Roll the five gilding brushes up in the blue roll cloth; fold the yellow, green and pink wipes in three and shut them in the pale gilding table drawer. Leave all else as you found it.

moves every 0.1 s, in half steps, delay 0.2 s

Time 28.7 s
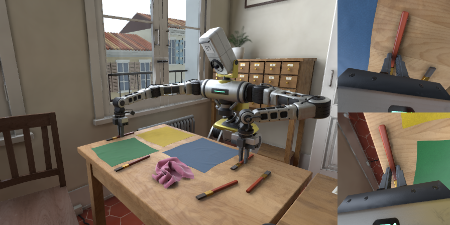C514 R428613569499600500569501428014e479549619 L590613479501600500569500428014e660546470

R506452499498498499500 L493452503500504500500
R508448498500494500500 L489452505500508500500
R518456495500486500500 L480466508500518500500
R529472493501480498500 L472484512500528500500
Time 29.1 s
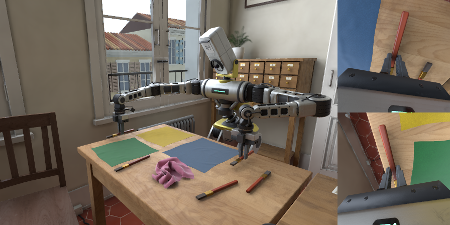C514 R429606568500600500570500429014e479545621 L589605479500600500567500426014e660544469

R537488492501476498500 L467494513500530500500
R541496489500472500500 L467500513500530500500e460494484
R542498488500472500500 L465502515500532500500
R544498489500472500500 L465500515500532500500
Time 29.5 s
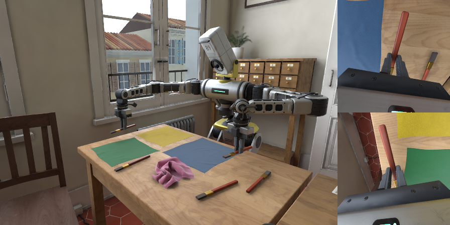C514 R435600567499600500581501441014e479543625 L583602482501600500551500414014e652543467

R544498489498472499500e500494514 L467500516500530500500
R543498491499474497500e501494513 L467502516500530500500
R542498488501472498500e502498508 L465502515499530502500
R544500489500472500500e501500506 L465502515499532502500
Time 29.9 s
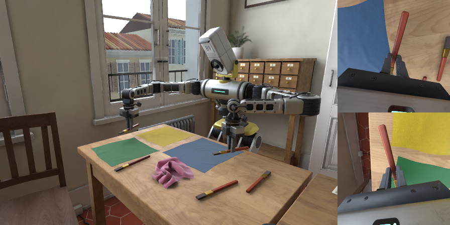C514 R445600565499600500592500460014e479543629 L575602485501600500529500404014e643543464

R544498489500472500500e502498508 L465500515500532500500
R543498491500472500500e501498506 L465500515500530500500
R541500489501474498500e501500503 L468500515500530500500
R541500489501474498500e502496501 L468500515500530500500
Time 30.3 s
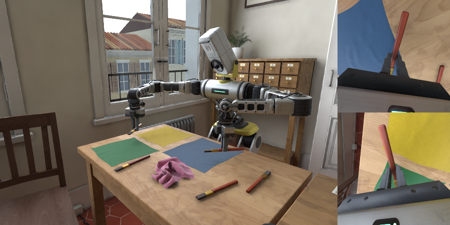C514 R455599562499600500598501481014e479542630 L567602489501600499505499400014e633543463

R544498489500472500500e500496500 L465500515502532501500
R544496489500472500500 L465502515502532501500
R544498489498472499500 L467502516500530500500
R542498488498472499500 L467500516499530502500
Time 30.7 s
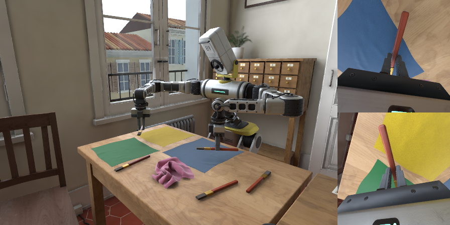C514 R464599560499600500600501502014e479542630 L560602492500600500481500402014e625543463

R542498488500472500500 L465500515499530502500
R544498489501472498500 L465500515500530500500
R543500491501474498500 L465500515500532500500e461494507
R543500491500474500500 L467500516500532500500
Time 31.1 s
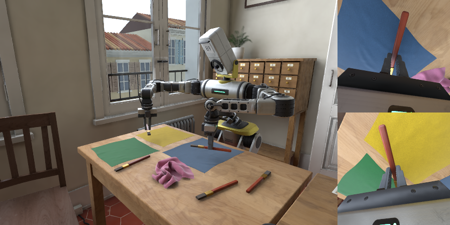C514 R474599557499600500597501523014e479542629 L552603495500600499459499409014e616544464

R542498488500472500500 L467500516500530500500
R542498488500472500500 L465502515500530500500
R544498489500472500500 L467506513499532502500
R543498491500474500500 L471512514499530502500
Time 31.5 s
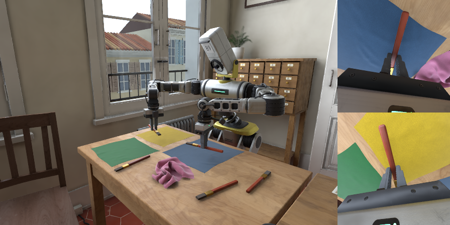C514 R483599555500600500590500543014e479542627 L545603499500600500438500421014e608543467

R538498490501476498500 L482526509500518500500
R533498491499478497500 L489538505500508500500
R525500493498484499500 L496540502
R518500495500490500500 L497532501
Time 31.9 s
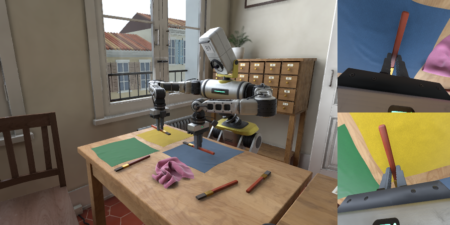C514 R492598553500600500580500560014e479542624 L540607501500600499425500434014e603546468

R508500498500494500500 L500518500
hold
L500500500
hold
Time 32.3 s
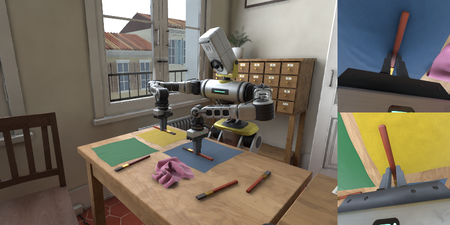C514 R495598552500600500575500566014e479542623 L539613501500600499425499434014e603549469

L500500500500500500510
hold
L500500500500500500513
L500502500
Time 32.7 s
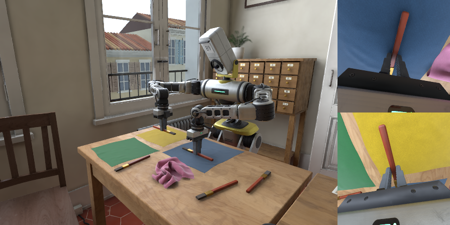C514 R495598552500600500576500566014e479542623 L539613501500600499425499434024e603549469

hold
hold
hold
R508500491 L501482498
R517500482 L502462497500500500504
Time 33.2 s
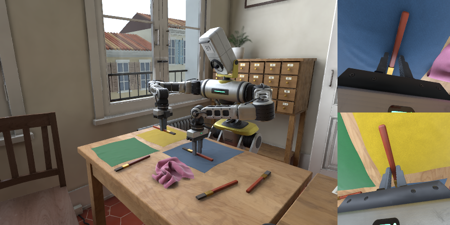C514 R495598552500600500576500565014e479542623 L539613501500600499425499434028e603549469

R524500475 L503448492e505468496
R530500470e500494461 L505446486500496500500
R535500466 L508458471500484500500
R538500463 L511476456501472498500
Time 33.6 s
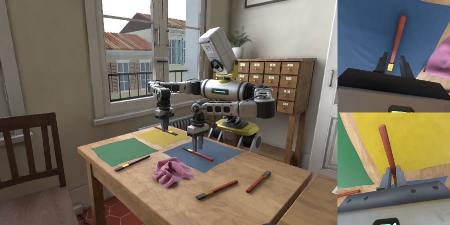C514 R499598548500600500576500566014e478542616 L540604500500600499425499434032e604543468

R539504461 L512490447501468498500
R540502460 L512494443500468500503
R539500461 L512494443500468500500
R539500461 L512494443500466500500
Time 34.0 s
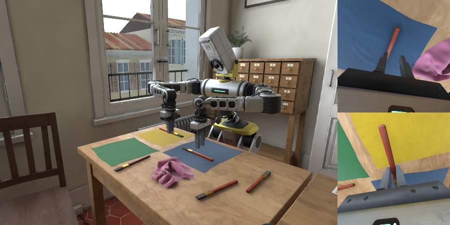C514 R508599540500600500576500565014e480542605 L542599490500600500440500420032e611541466

R539502461 L511496442500466500500
R538502463e515496450 L512496443500468500500e514500497
R536502462e517494451 L512496443500470500500e522498496
R538500463 L512494443499468502503
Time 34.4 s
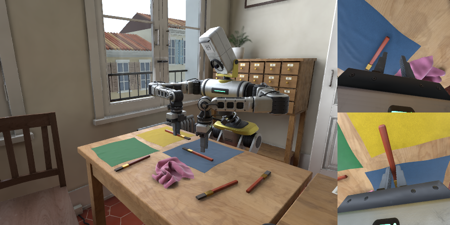C514 R517599532500600500576500565014e482542594 L545598477500600500462500407035e616541465

R539500461 L512494443499468502500
R539502461 L512494443500468500500
R536504462 L512496443500468500500
R536506462 L512496443498468499500
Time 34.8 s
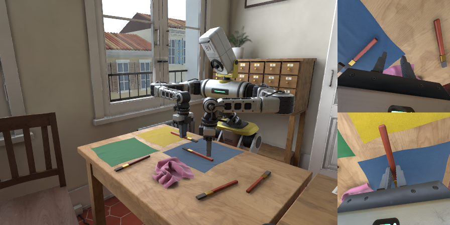C514 R525599523500600500576500565014e487542583 L548597465500600500485500401038e620541464

R536508462 L512496443498468499500
R536510462 L510496444500468500500
R536510462 L506502441500468500500
R534512461 L504508437500468500500
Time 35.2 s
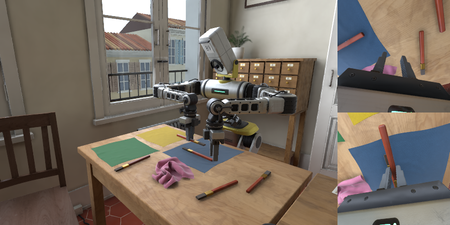C514 R533601515500600500576500565014e493544573 L551596452500600500511500401038e622541464

R531518465 L498516433500468500500
R526522472e529508469 L494522431497468501500e469506503
R519526479e519504479 L493524437497470501500e463504504
R512528486e515512486 L494520445500474500500
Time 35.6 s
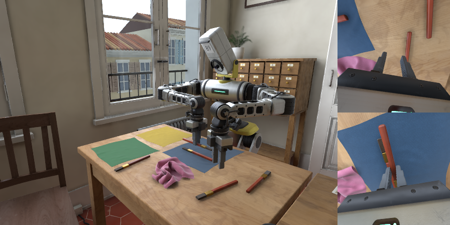C514 R541604507500600500576500566014e500546565 L551599438500600501535500406038e617542464

R505526493 L495514458500482500500
R501518498 L498510472497488501500
R500510500
R500502500 L498500496
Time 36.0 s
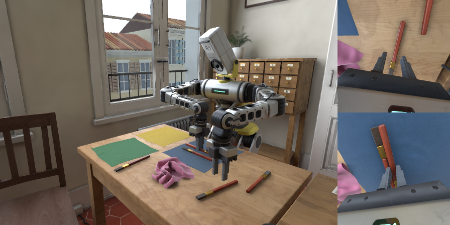C514 R543610504500600500576500565014e502548564 L550602427501600501550500414038e610543466

L498500499500500500500
hold
hold
R499500502500500500508
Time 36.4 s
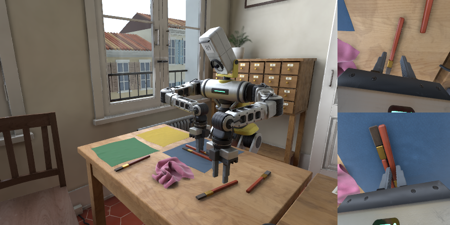C514 R543611504500600500576500565014e502548564 L550603426500600500552500415038e609544466

hold
R500500500
hold
R500500500500500500510
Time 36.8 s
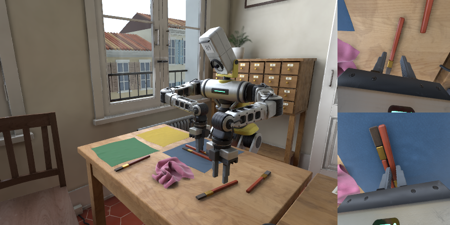C514 R543611504500600499576500565014e502548564 L550603426500600500552500415038e609544466

hold
hold
hold
R500482500
R497462501500500500506 L500502500
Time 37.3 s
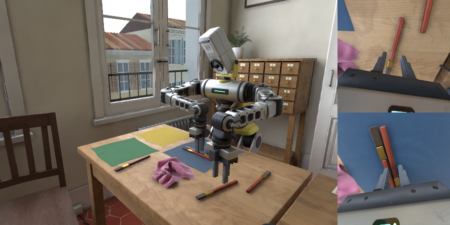C514 R543611504500600499576500566024e502548564 L550603426500600500552500415038e609544466

R492452502500502500500 L498504499
R484452501499508502500 L498506499
R470464498496518499500 L498506499
R458482498492526497500 L498506499
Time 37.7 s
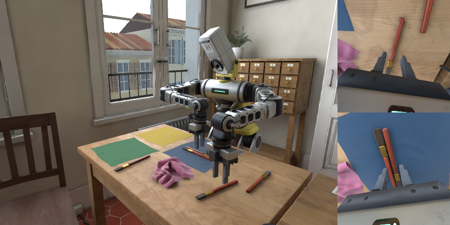C514 R541602504500600499577500564030e501544565 L550604426500600500552500415038e609544466

R450490495489530498500 L498508499
R449494497489532498503e472494530 L500508500
R447494495489532498500 L500508500
R447494495491530499500 L500506500
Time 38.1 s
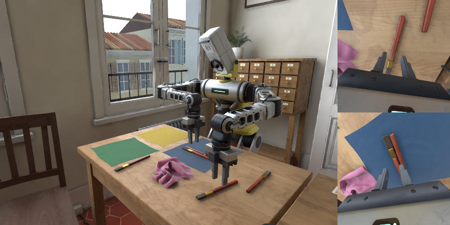C514 R532598504501600493588503548030e495543571 L549605425500600500552500415038e608545466

R447496495491530499500 L501506498
R447496495489532498500 L501506498
R447494495489532498500 L498506499
R447494495489532498503 L497506501
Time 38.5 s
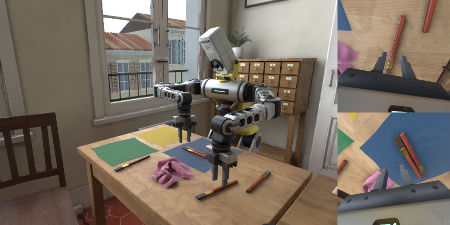C514 R520597503500599485597504525033e490543577 L550607425500600500552500415038e608545466

R447494495489532498500 L500508500
R447494495490530500500 L500508500
R447494495490530500500 L500508500
R447494495489532498500 L500506500
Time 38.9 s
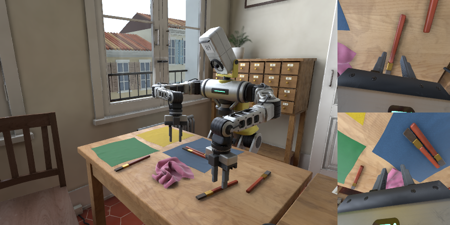C514 R509596501497597478600503500036e487543583 L549608425500600500552500415038e608546467

R447496495489532498500e491498516 L498506499
R448498494491530499500e494494513 L498508499
R447504485489530502500 L500508500
R444510479488530504500 L500508500
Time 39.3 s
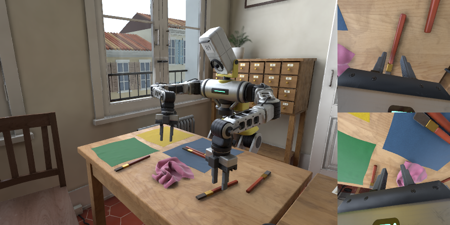C514 R497595500492596472597501476036e485543586 L549610425500600500552500414038e607547467

R443518473488530506500 L500508500
R444520469487530508500 L500508500
R446522470487530508500 L500506500
R446522470490528508500 L500506500
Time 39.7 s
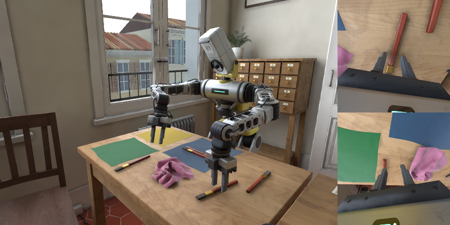C514 R485597495482592467589501454036e486546585 L549611425500600500552500415038e607548467

R450518473490526508500 L500506500
R458516476491522506500 L500506500
R468512483492516504500 L500504500
R479508488495512504500
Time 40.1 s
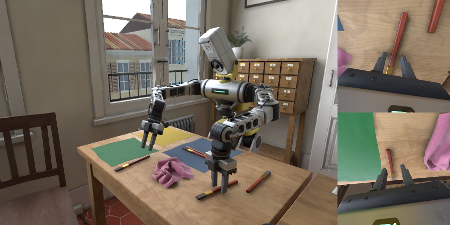C514 R473602489470588464577501437036e489549580 L549613425500600500552500415038e607549467

R490504493496506502500
hold
hold
hold
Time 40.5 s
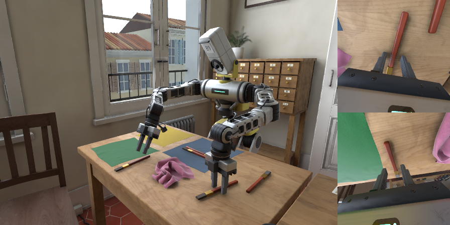C514 R469603486465587464573500431036e490550578 L549613425500600500552500415038e607549467

R495512494e505498493
R490524490
R489526488
R489528488
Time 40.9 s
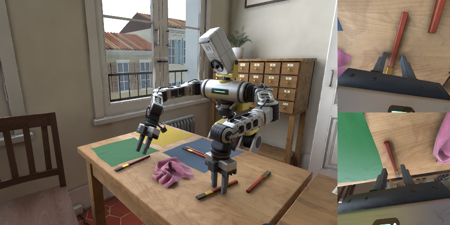C514 R468605486466586463573500431036e491550577 L549613425500600500552500415038e607549467

R489526488
R491526489
R493514493
hold
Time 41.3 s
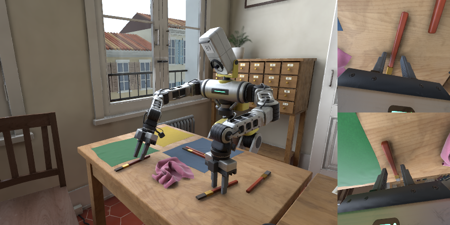C514 R466611483466587464573500431036e494554573 L549613425500600500552500415038e607549467

R500500500
hold
R499500502500502500463 L500502500500500500462
hold
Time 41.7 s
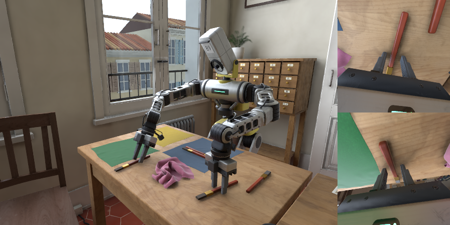C514 R465612482466586463573500431036e495554573 L549613425500600500552500415038e607549467

L500500500
R500500500
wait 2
R502484501 L502482501
R502468504500498500500 L502464504
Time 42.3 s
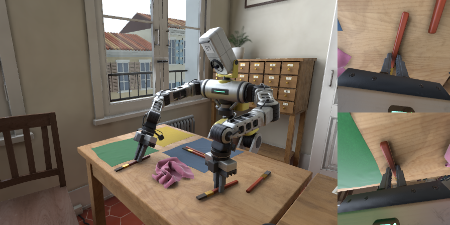C514 R465612482465586464572500431014e495554573 L549613425500600500552500415014e607549467

R504448505 L502446504500502500500
R504440508500496500500 L502440508500504500500
R507446515500490500500 L501452523500512500500
R512460525500484500500 L499470536500522500500
